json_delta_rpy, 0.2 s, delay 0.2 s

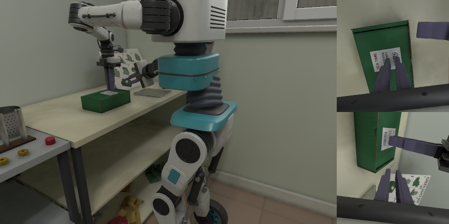R 438 -78 909, 91 -20 -37, 38 -2 93, 13. L 507 -12 877, 1 0 -100, -100 3 -1, 12. Base. Camera -336 837 1143, 47 -82 -33, -87 -50 -1

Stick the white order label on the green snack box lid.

{"left": {"position": {"x": 0.0, "y": 0.6, "z": -3.9}}}
